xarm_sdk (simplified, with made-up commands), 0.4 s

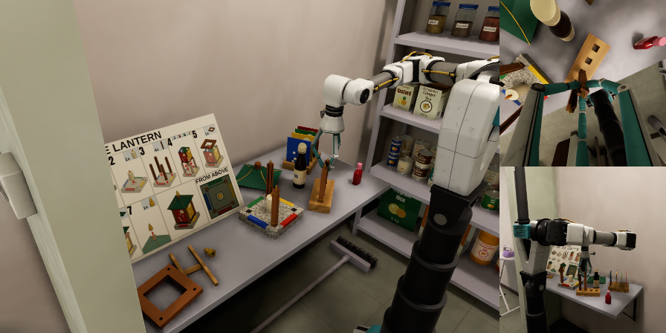R 438 -39 160, 0 0 -100, -86 -51 0, 14, tips 0 -12 198, 11 6 199, -14 7 199. Base. Camera -206 916 808, 64 -58 -50, -67 -75 1
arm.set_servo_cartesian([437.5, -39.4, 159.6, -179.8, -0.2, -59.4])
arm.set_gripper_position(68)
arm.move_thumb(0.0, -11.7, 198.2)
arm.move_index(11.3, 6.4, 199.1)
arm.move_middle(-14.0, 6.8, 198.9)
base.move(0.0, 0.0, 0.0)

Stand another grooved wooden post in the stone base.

arm.set_servo_cartesian([442.9, -34.7, 198.2, -179.8, -0.1, -59.8])
arm.set_gripper_position(3)
arm.move_thumb(0.0, -0.9, 194.3)
arm.move_index(-5.9, -3.3, 191.7)
arm.move_middle(4.0, -0.2, 192.9)
base.move(0.0, -0.1, 0.0)
